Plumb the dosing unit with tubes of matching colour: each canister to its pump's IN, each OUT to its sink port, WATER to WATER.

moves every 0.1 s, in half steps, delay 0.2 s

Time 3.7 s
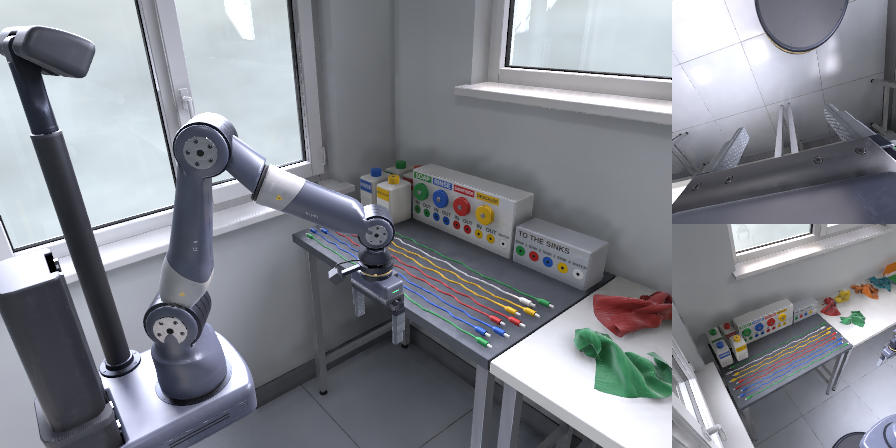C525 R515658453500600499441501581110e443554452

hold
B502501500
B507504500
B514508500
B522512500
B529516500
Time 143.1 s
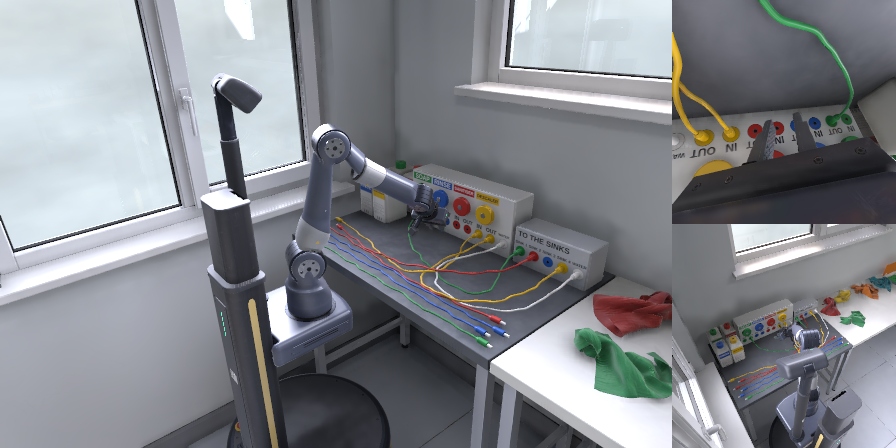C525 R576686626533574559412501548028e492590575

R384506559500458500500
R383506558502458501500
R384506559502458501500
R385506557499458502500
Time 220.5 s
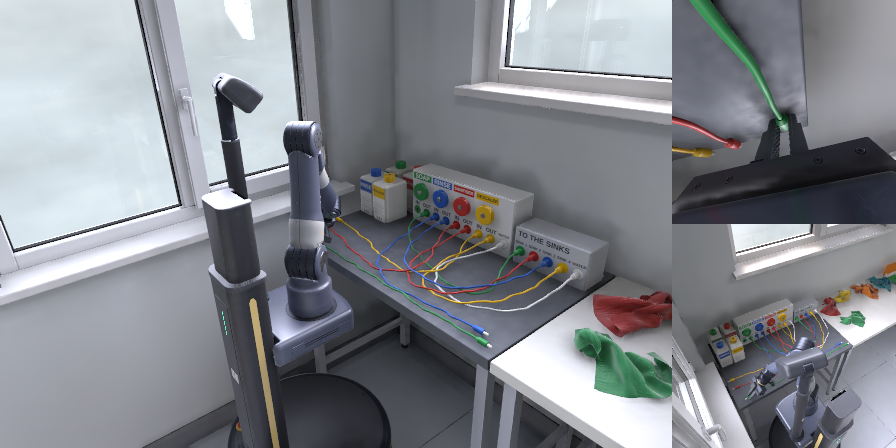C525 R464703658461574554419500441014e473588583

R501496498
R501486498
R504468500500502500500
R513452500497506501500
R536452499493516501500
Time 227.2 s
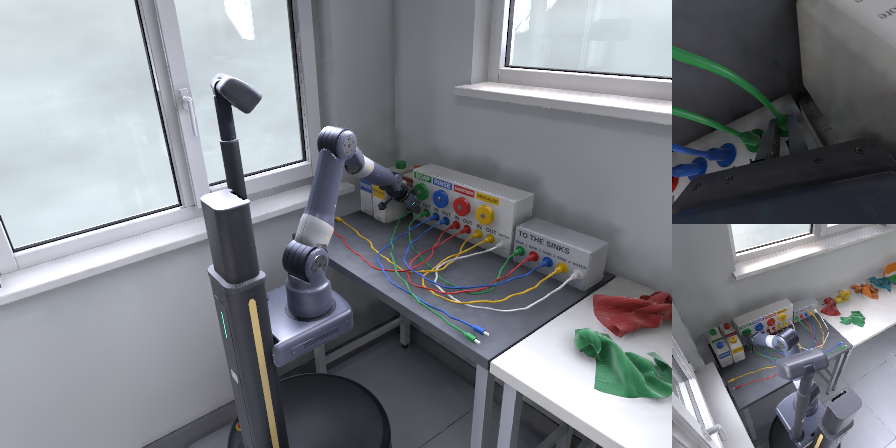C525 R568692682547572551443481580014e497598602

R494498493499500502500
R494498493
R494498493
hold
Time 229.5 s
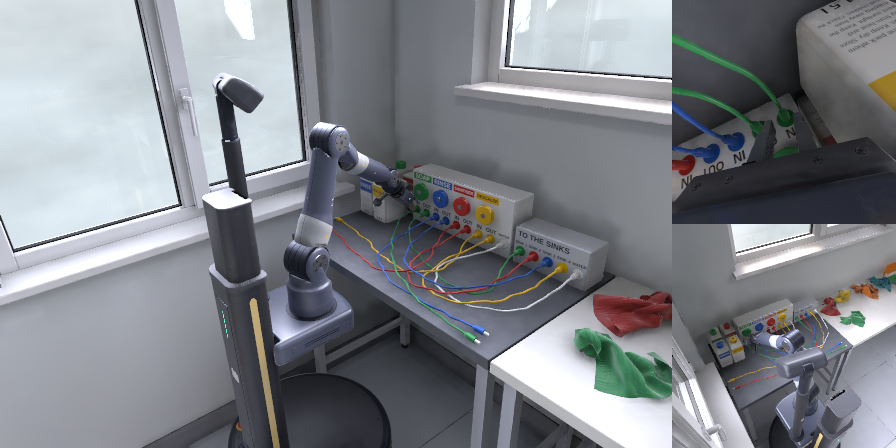C525 R562685676544574551440482578028e490593594

R424504478479452501500
R423506486484450501500
R426508494488450503500
R427508501490450502500
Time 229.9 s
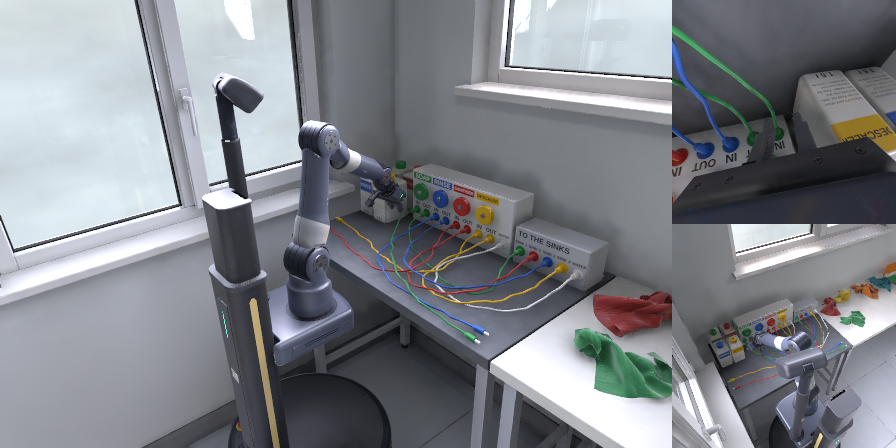C525 R547685669528582550419492558028e484590587

R428508508495450502500
R430508513499450502500
R431508521502448501500
R431508525506448501500
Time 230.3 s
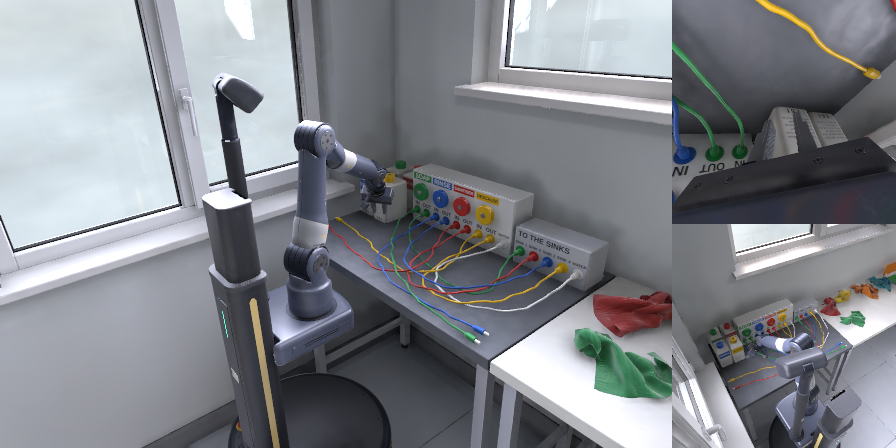C525 R531687669508586550403495525028e481589585

R433508526510450502500
R433508526513448501500
R436506528518450500500
R437504526521452499500
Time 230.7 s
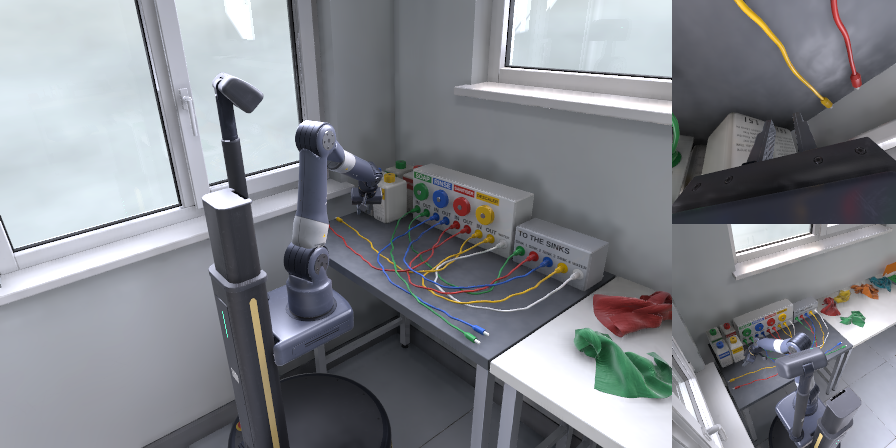C525 R515689675488584553401493487028e482590588

R446504521518460500500
R463502514513472500500
R479502508511484501500
R490500502506492501500
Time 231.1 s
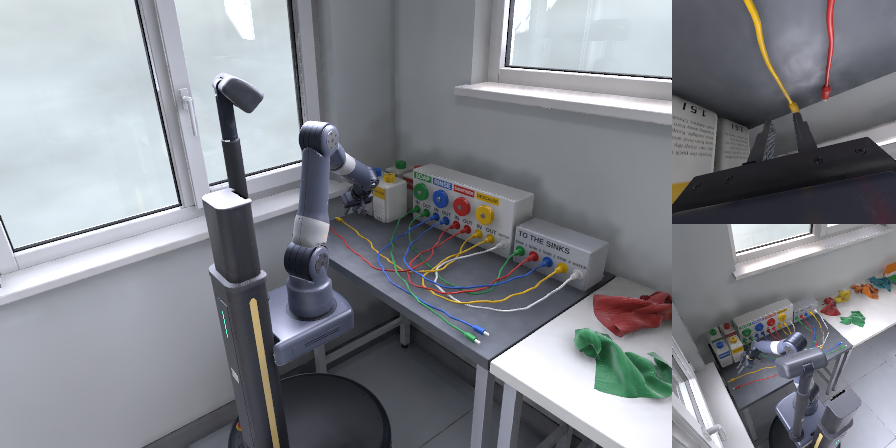C525 R502690680469577555411498454028e484591593

R496500500
R498498499500498500500
hold
hold
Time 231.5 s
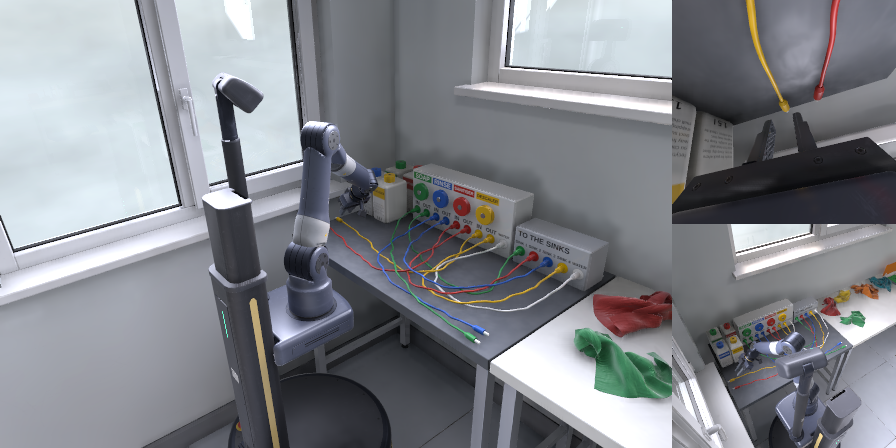C525 R499691682464574556416500446028e485592594

hold
hold
R495506506
R489514515
R480526528
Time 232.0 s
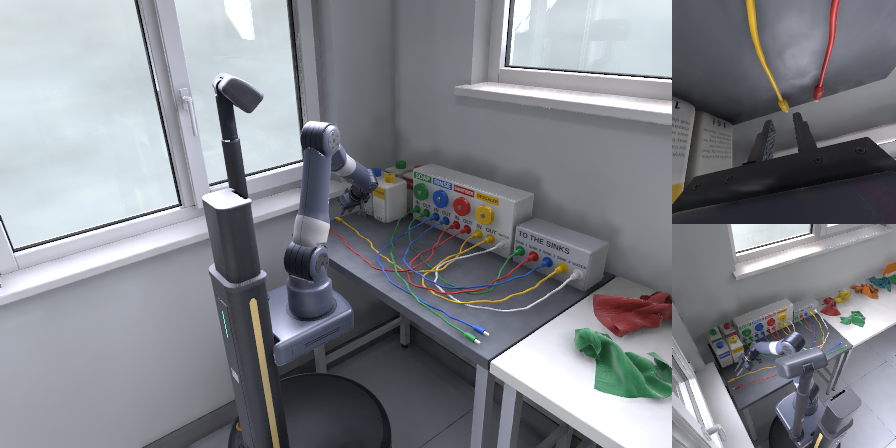C525 R499691682464575556416500446028e485592595

R474534536
R476536533
R485532524
R491526514
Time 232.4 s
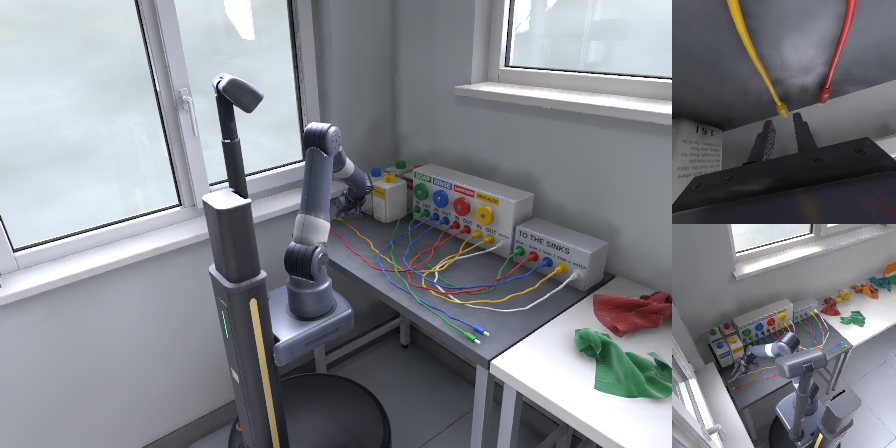C525 R494697689464575556416500446028e486594601

R496520503
R498514499
R498508499
R500502500
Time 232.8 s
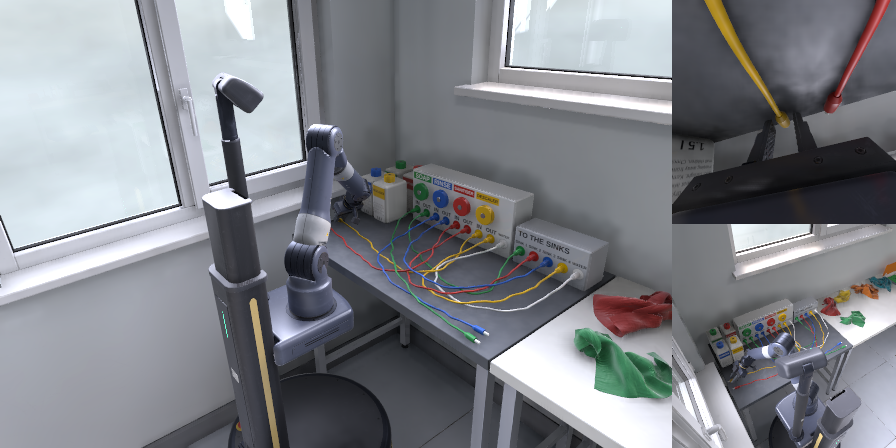C525 R492703691464575556416500446028e487597606

hold
hold
R501500498500500500472
hold
hold
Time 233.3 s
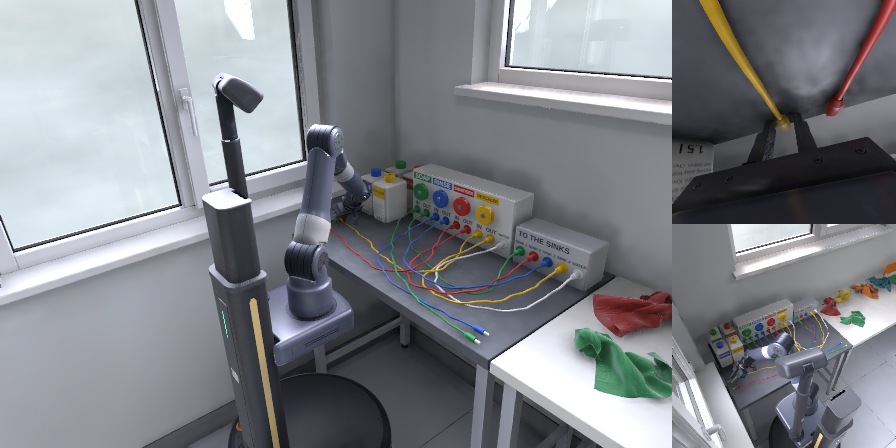C525 R492703691464575556416500446028e488597607

hold
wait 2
R498496499
R498486499
R501468498501498498500
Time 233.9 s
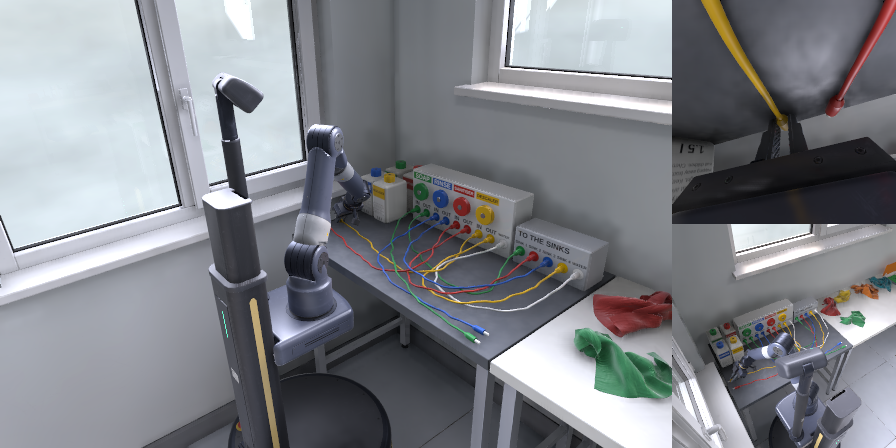C525 R492703691464575556416500446014e488597607

R504452497500498496500
R507448494495494491500
R515448492491488481500
R524454491487482472500
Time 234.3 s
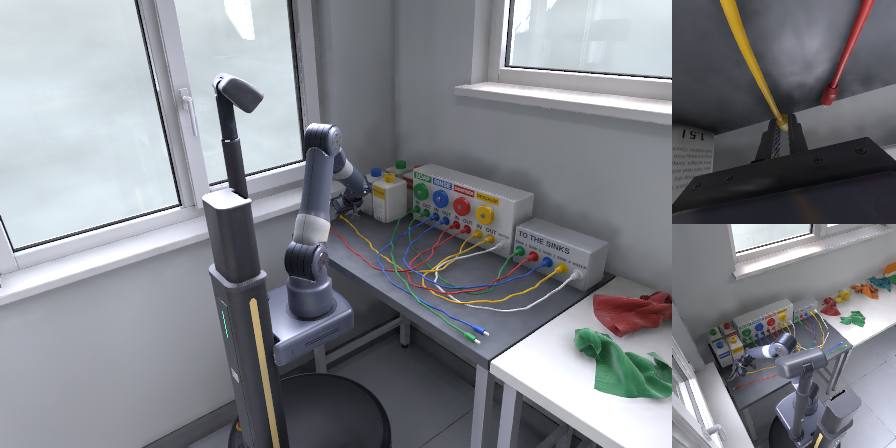C525 R493698691464575556416501445014e486595603

R531456490483480466500
R536458490481478460500
R536460490483478461500
R536458488483478461500
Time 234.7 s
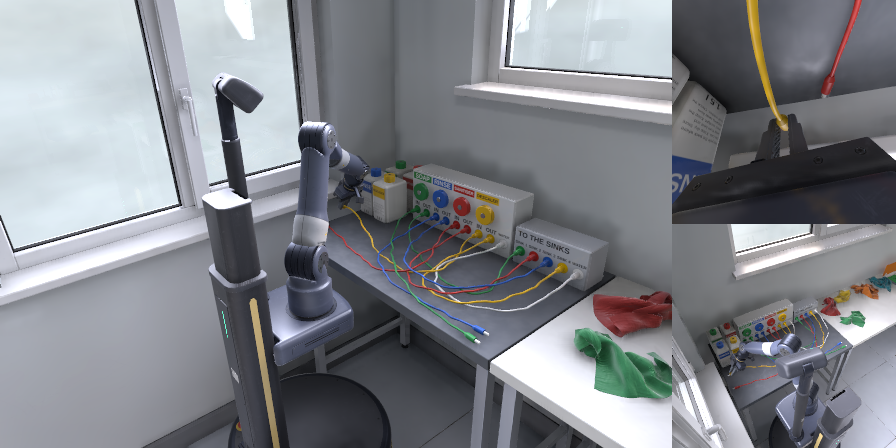C525 R497687690474586544425511435014e482592598

R536458488481478460500
R536458490481478460500
R537456491481478460500
R538454489483478461500
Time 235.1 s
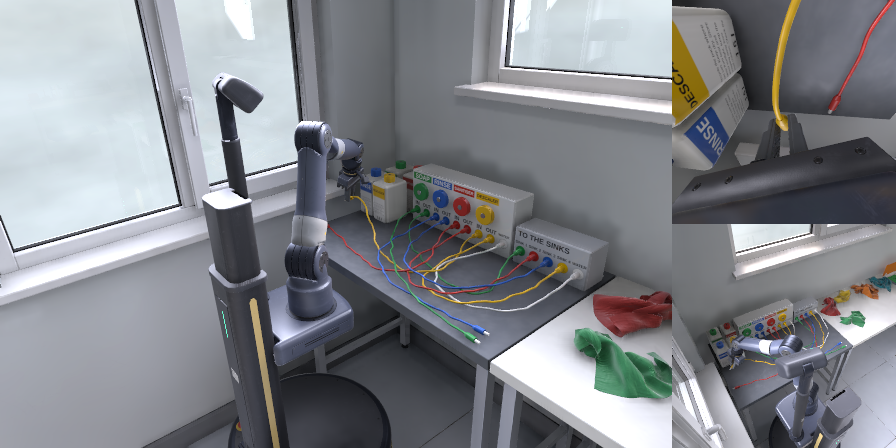C525 R505678688495595529442521422014e479592597

R538454489483476461500
R537454491481476460500
R536454493481478460500
R536454493483478461500
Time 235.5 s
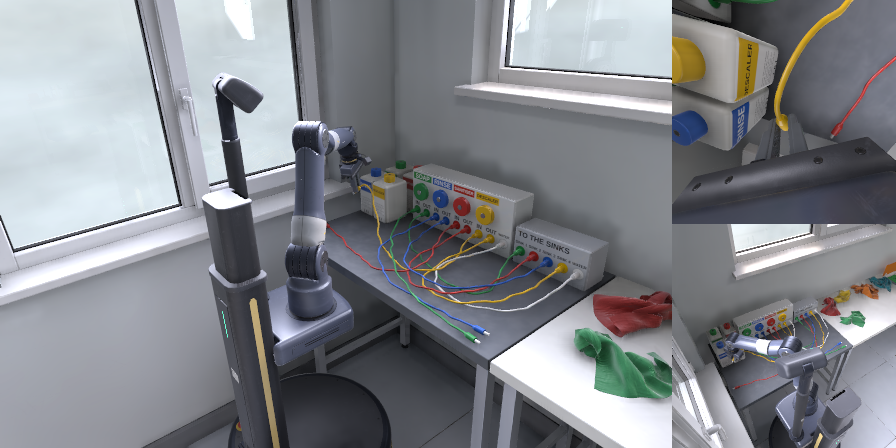C525 R514668686519597517463524410014e477591597

R537452491483478461500
R539448492481478460500
R538448494481478460500
R536452493483478461500
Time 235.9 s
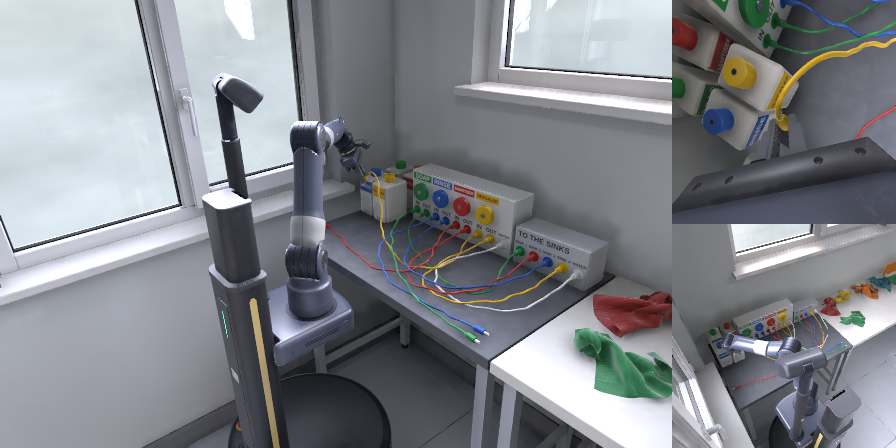C525 R521658685544589510485518403014e475591598

R534452494484478464500
R529460496486482469500
R519474498491490481500
R510486498496494489500
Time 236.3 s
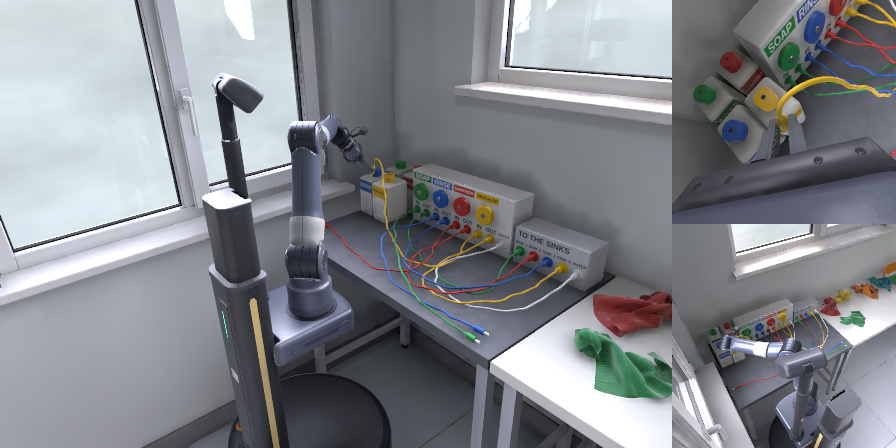C525 R529647684567574508505506400014e474591597

R506492496498496495500
R504496497497498496500
hold
hold
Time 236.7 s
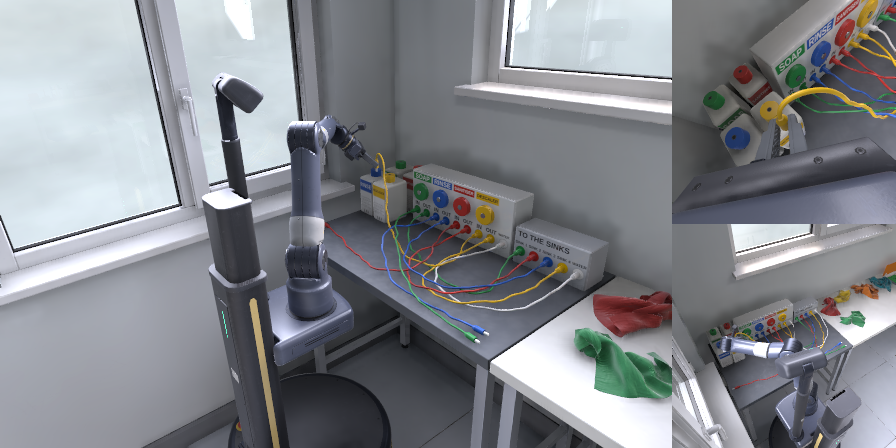C525 R532644684573567509512501401014e474591596

R499498497
hold
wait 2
R507502503
R515506509
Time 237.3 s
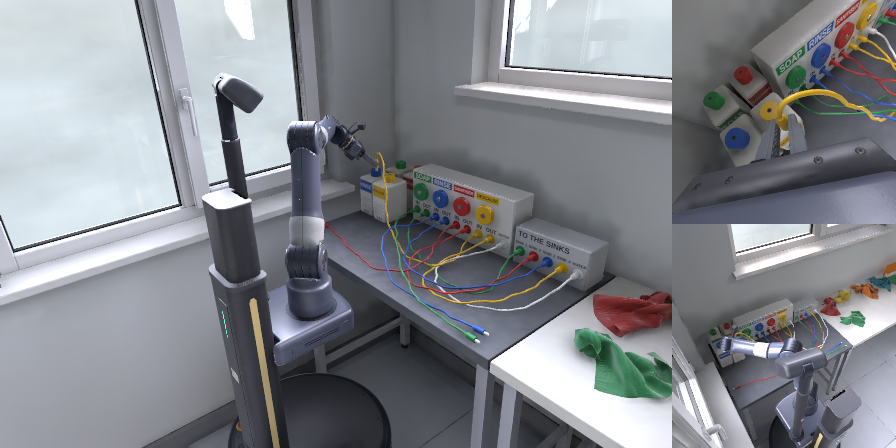C525 R532643684574567509512500401014e473591596

R529510518
R539514525501500498500
R544516529
R541516530
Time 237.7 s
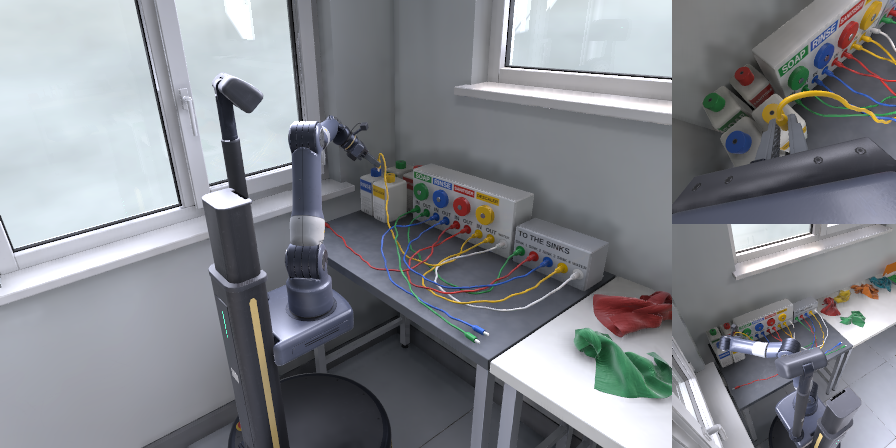C525 R535645686574567508512500401014e475592599

R533516524
R524516515
R513514506
R504512500
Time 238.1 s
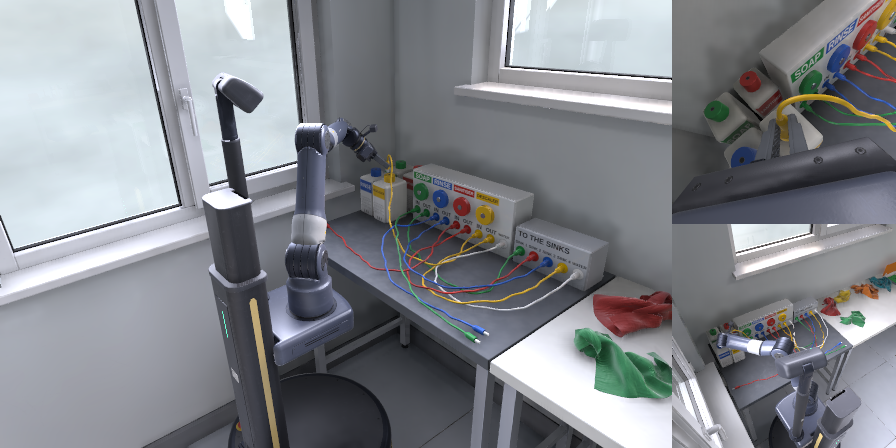C525 R544649693574567508511500401014e479595607

R499512497
R499512497
R501512498501500503500
R503512499
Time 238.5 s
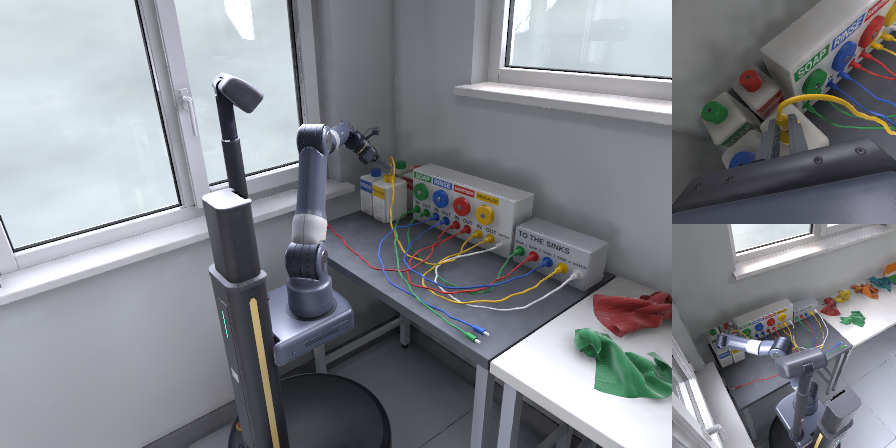C525 R545652694574566509512500401014e479596608

hold
hold
R503514499
R503520499498500504500
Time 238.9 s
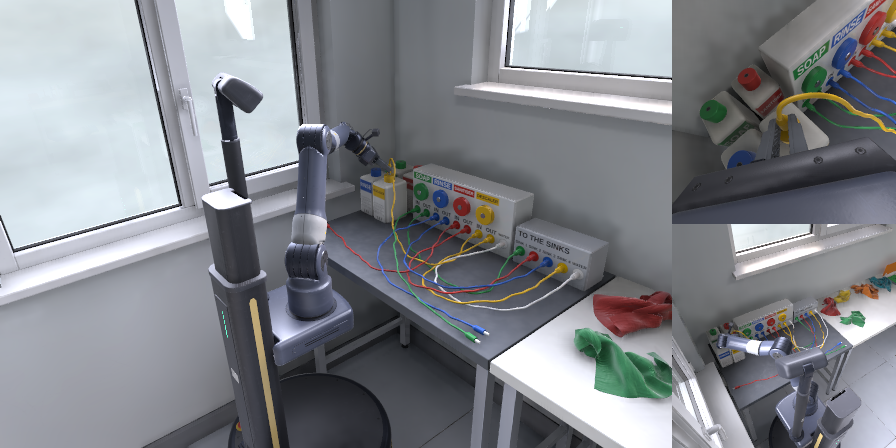C525 R545653694574567509511501401014e479596608

R503524499
R503530499497500505500
R503536499
R504542500498500508500
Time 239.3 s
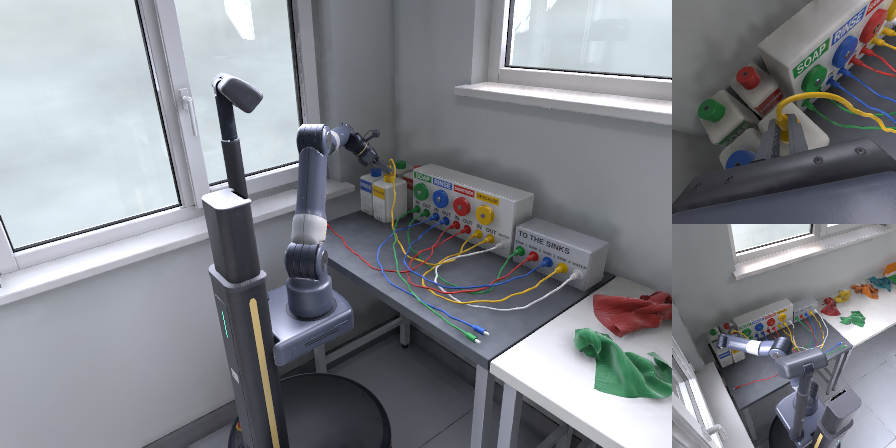C525 R545654694574567509511501401014e480596609

R504542500498500510500
R504548500
hold
hold
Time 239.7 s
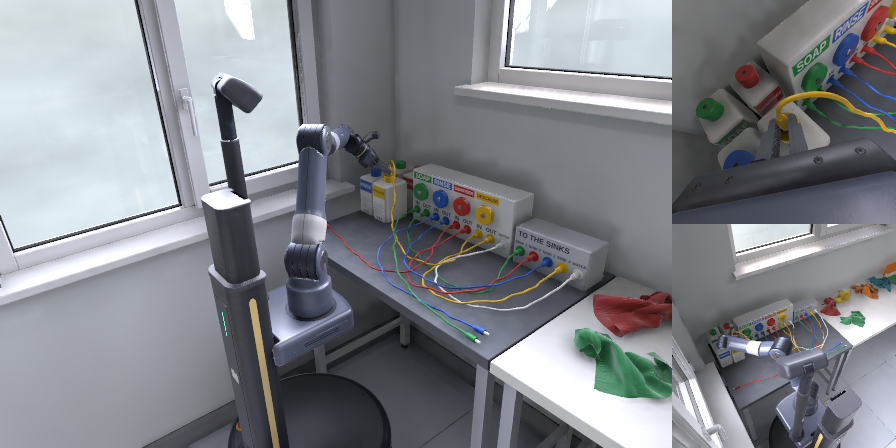C525 R545655694574567509512501401014e480596609

R504540500496500509500
R503530499497500507500
R503518499497500505500
R503506499497500501500
R503500499
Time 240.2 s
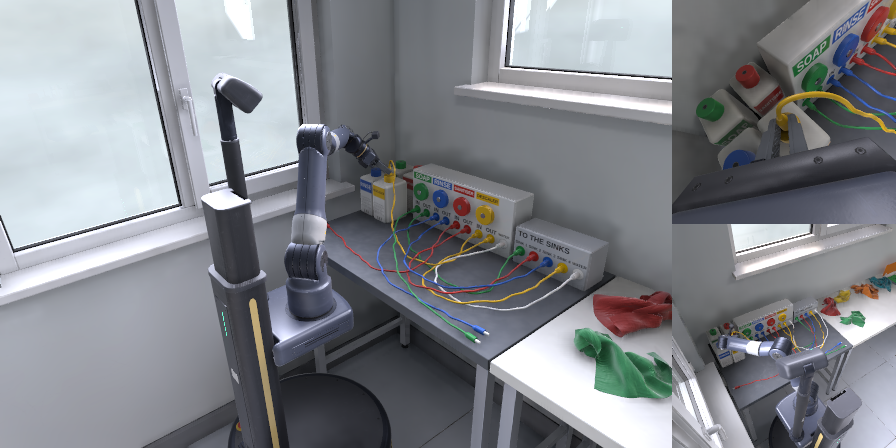C525 R545655694574566509512501401014e480597609

R501494498500500500500
hold
hold
R499498497500500500500
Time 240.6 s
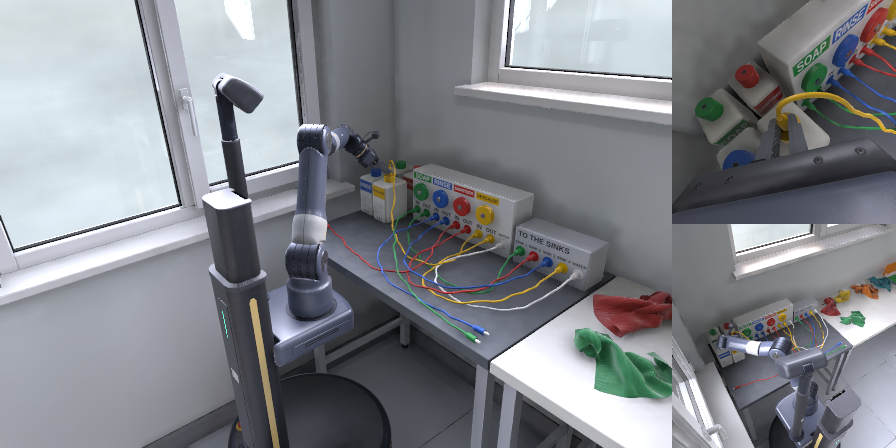C525 R545655694574567509512500401014e479597609

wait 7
R501498498500500500514
R501496498
R502496496501500498500
R502496496
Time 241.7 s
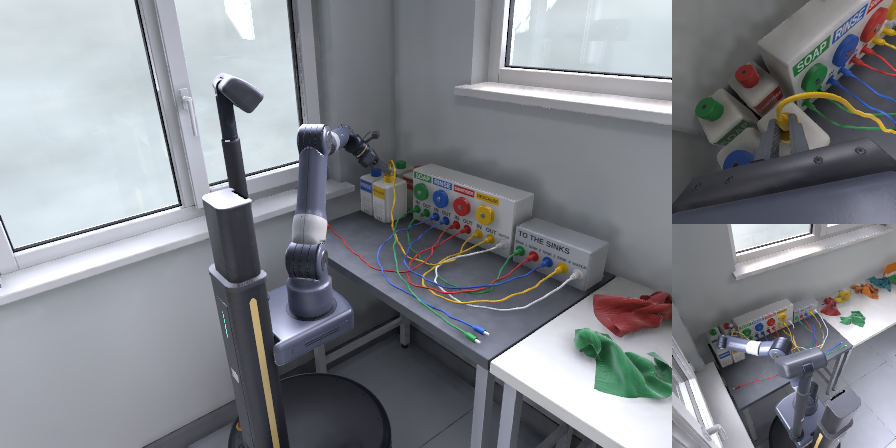C525 R545655694574567509512500401020e479596609

hold
hold
R499498497
R491492496
R478482494499500502500
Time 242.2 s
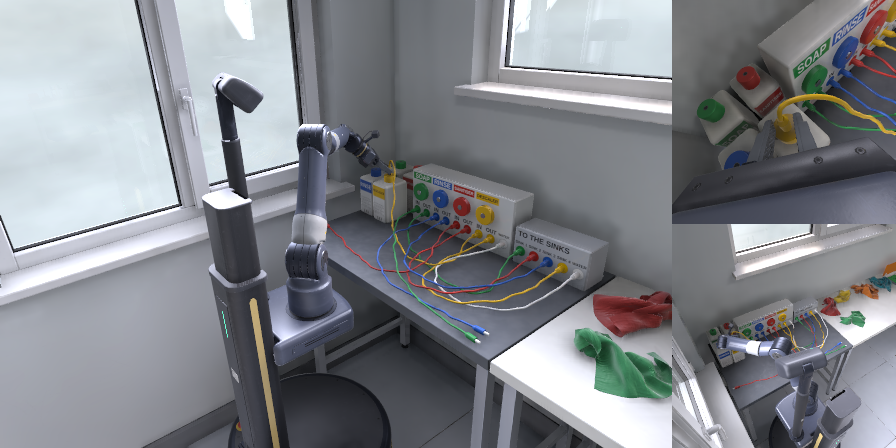C525 R545654694575566509512500401028e479596609

R462474491500500504500
R450472490502500510500
R448492484503502521500
R449514481504502533500
